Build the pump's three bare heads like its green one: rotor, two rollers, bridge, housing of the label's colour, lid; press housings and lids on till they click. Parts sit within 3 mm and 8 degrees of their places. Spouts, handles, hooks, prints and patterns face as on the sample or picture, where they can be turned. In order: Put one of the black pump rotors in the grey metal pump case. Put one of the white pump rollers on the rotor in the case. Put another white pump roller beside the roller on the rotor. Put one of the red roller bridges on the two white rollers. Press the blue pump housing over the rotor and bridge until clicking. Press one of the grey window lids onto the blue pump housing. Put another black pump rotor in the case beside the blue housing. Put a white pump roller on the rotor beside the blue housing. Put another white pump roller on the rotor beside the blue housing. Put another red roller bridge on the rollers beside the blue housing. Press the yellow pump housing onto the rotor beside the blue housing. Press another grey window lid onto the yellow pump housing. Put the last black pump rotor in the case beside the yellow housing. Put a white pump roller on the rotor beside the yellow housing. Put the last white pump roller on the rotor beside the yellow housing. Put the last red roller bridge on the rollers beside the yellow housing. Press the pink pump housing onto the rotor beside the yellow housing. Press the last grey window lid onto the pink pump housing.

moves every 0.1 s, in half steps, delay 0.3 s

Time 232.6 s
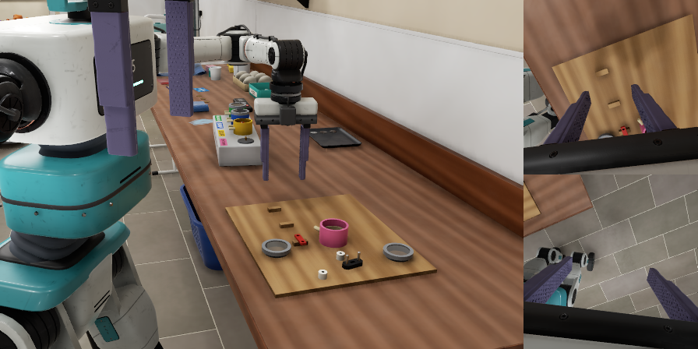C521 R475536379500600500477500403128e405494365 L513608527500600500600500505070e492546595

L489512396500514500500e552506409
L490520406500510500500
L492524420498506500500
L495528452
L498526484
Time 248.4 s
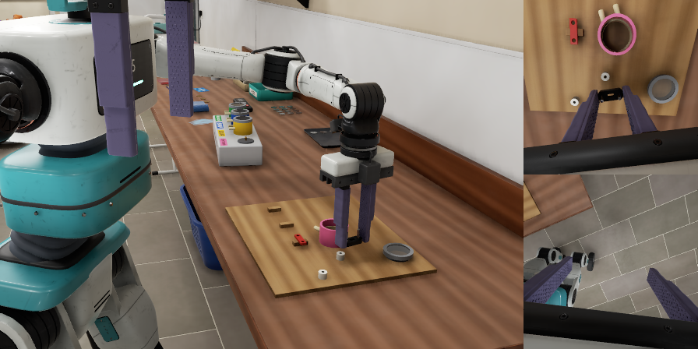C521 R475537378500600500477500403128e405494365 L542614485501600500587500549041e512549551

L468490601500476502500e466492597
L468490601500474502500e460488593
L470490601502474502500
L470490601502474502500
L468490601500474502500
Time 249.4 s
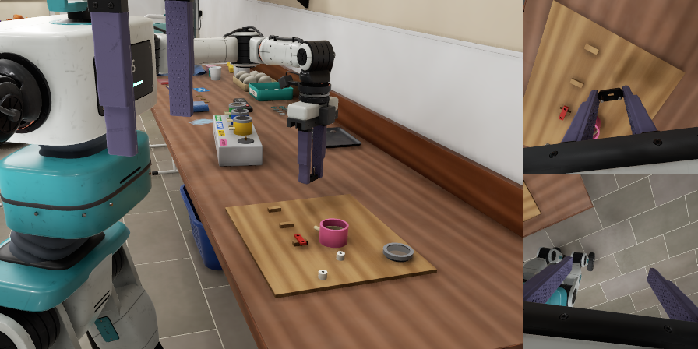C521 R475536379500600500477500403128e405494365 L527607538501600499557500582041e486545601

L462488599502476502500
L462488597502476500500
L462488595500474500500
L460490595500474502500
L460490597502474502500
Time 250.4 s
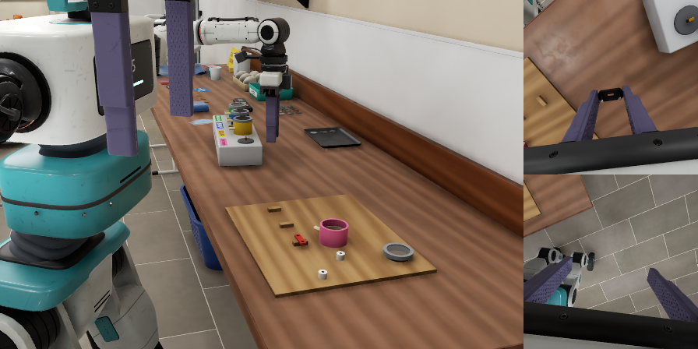C521 R475536379500600500477500403128e405494365 L506601592501600499511501599041e436540621

L458492595502478500500
L458496595502484500500e450500491
L460504587502490500500e466506493
L468514573502494500500
L481522544
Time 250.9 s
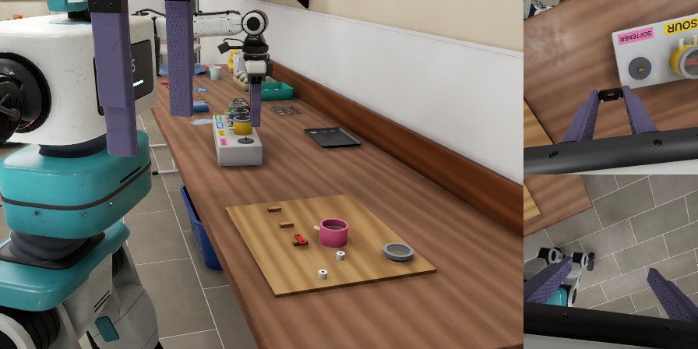C521 R475537379500600500477500403128e405494365 L494599619501600500490500600041e419538619

L492524516
L500516502
hold
hold
hold
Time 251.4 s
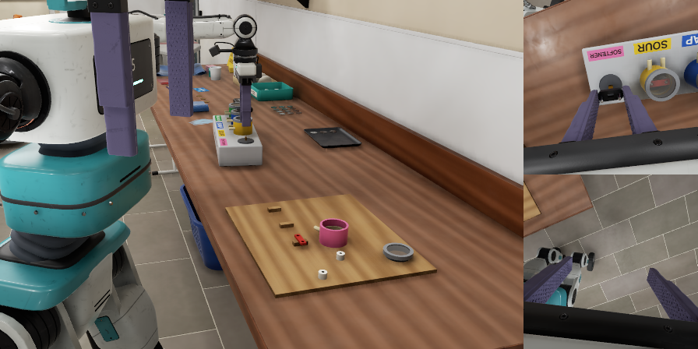C521 R475537379500600500477500403128e405494364 L489604629501600501487500599041e415539618

L500500500
L500502500
L500510500
L500520500
L502532500
L502540500
L500534500
L500524500500498500500
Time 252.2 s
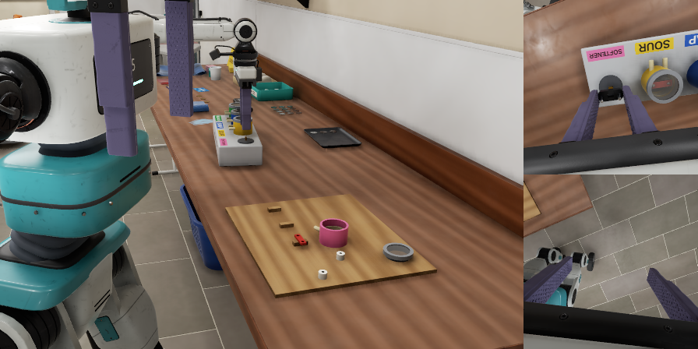C521 R475537379500600500477500403128e405494364 L490607629501600500487500599041e415539618

L500518500
L500518500
L500522500
L500524500
hold
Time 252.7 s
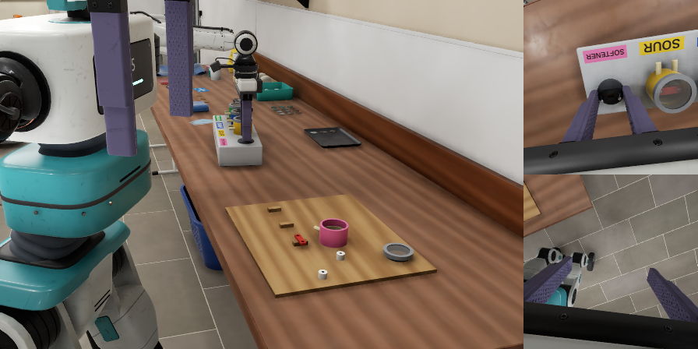C521 R475537378500600500477500403128e405494364 L490614629501600501487499599041e415539618

hold
L500510500
L500502500
L500500500
hold
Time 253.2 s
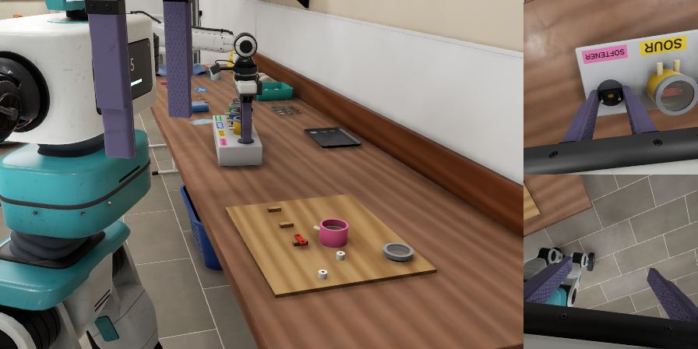C521 R475537378500600500477500403128e405494364 L490615629501600501487499599041e416539618

hold
L500500500498500500510
hold
hold
hold
hold
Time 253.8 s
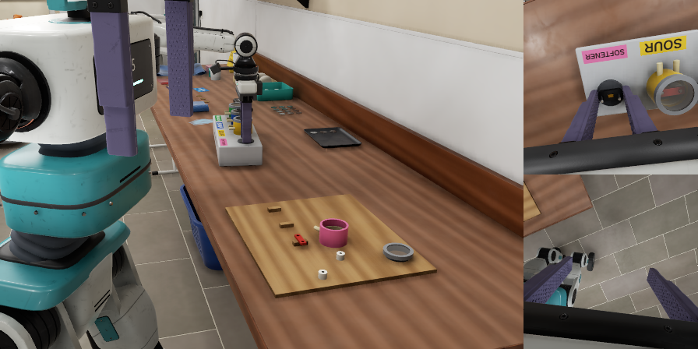C521 R475536379500600500477500403128e405494364 L490615629501600500487500599041e416539618

hold
L500486500
L500470498500502500477e500506500
L502448492
L509432480500502500500
L523442449500508502500
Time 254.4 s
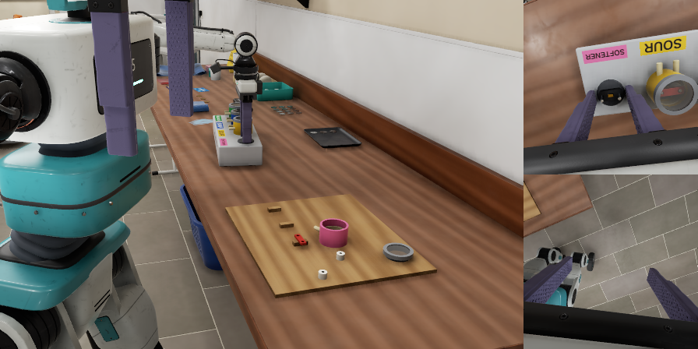C521 R475536379500600500477500403128e405494364 L490613629500600500487500599051e415539618

L536464421500516502500
L542486407500524500500
L542500401500530500500e552508509
L544506401498534500500
L544508403498536500500
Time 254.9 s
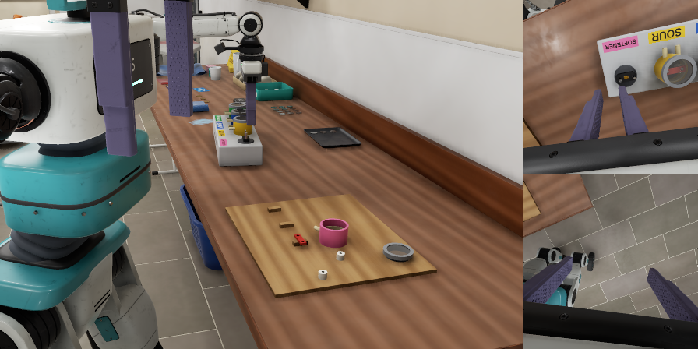C521 R475537379500600500477500403128e405494364 L496599616500600500496500600028e422538620

L544510401498536500500
L544510401498536500500
L544510403500536500500
L542510403500534500500
L540510401498534500500
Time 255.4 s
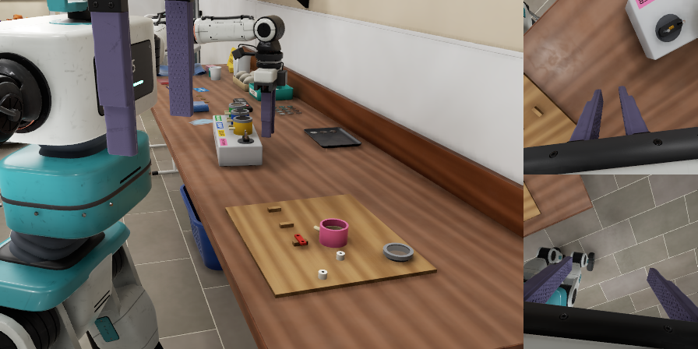C521 R475536379500600500477500403128e405494365 L507601588500600500529500596028e442540620

L538510401498536498500
L537510399498536498500
L535510399500536500500e593506456
L534510399500536500500e589502450
L531510397498534498500
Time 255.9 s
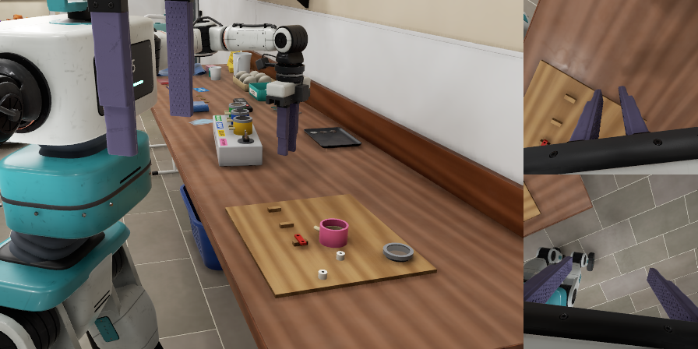C521 R475536379500600500477500403128e405494365 L518604560500600500560500580028e469543613

L529510397498534500500
L529510397500536500500
L527510397500536498500
L527510397498536498500
L527510397498536500500
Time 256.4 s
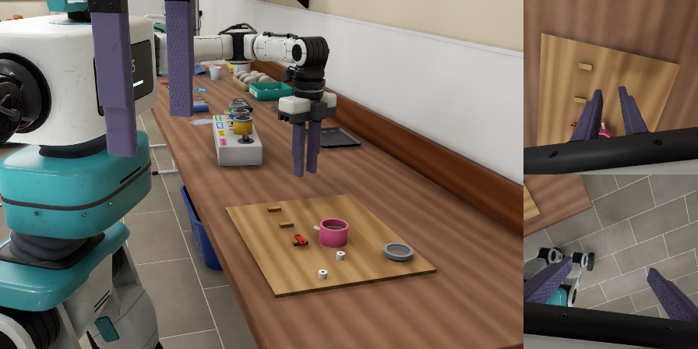C521 R475536379500600500477500403128e405494365 L527607532499600500583500555028e493545594

L527510397498534500500e548500413
L527510397498530498500
L528512399500524498500
L524520407500516498500
L520526421498508498500
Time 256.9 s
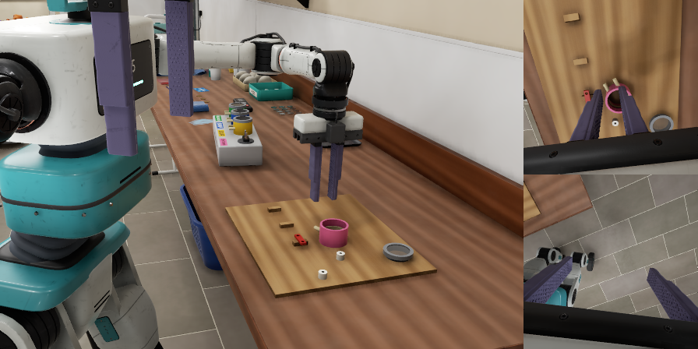C521 R475536379500600500477500403128e405494365 L535610503499600500597501524028e508547570

L513528454498504498500
L506526484
L504516498
hold
hold
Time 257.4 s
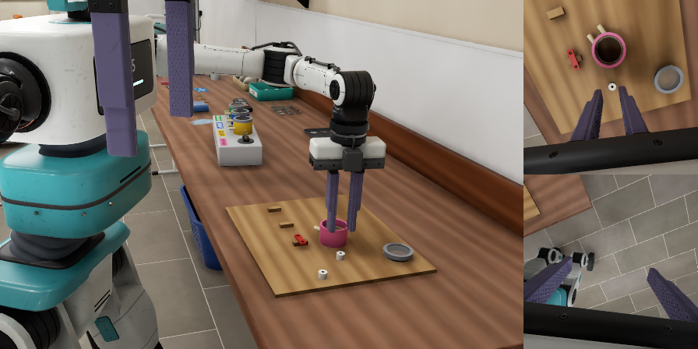C521 R475537379500600500477500403128e405494365 L539616483499600500599500513028e511550552

hold
L500512502
L500528500
L500542500
L500550500
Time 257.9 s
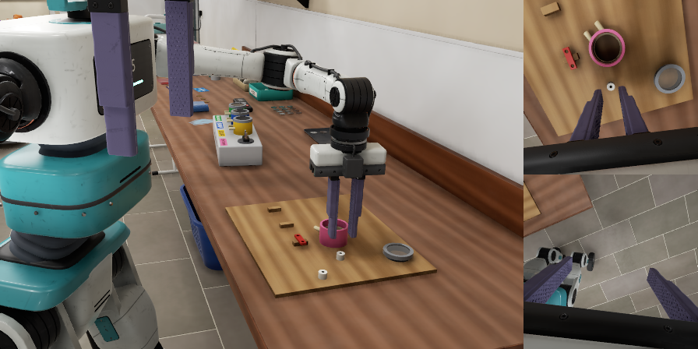C521 R475536379500600500477500403128e405494365 L540618483500600500599500513028e511551553

L500542500
L500526500e500506498
L500512500
hold
hold
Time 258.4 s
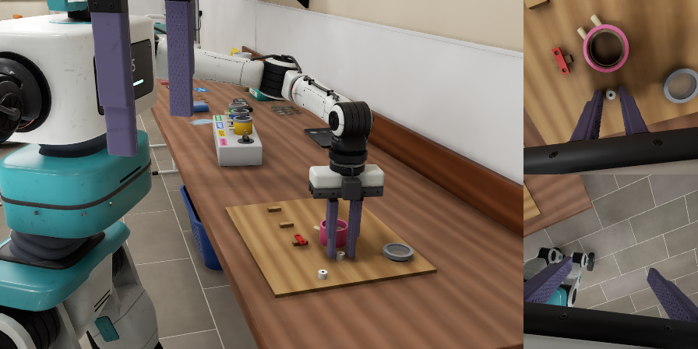C521 R475537379500600500477500403128e405494365 L540629483500600500599500513028e511556552

L500500500500500500472
hold
hold
hold
hold
hold
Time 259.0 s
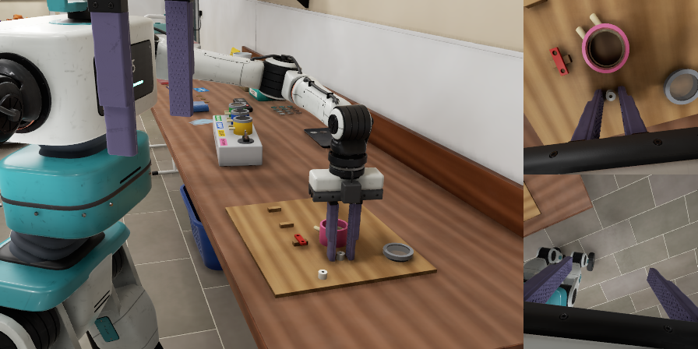C521 R475536379500600500477500403128e405494365 L540629483500600500599500513015e511556552

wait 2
L500486500
L500470502
L498444512
L493428526
L485438556
L476458585
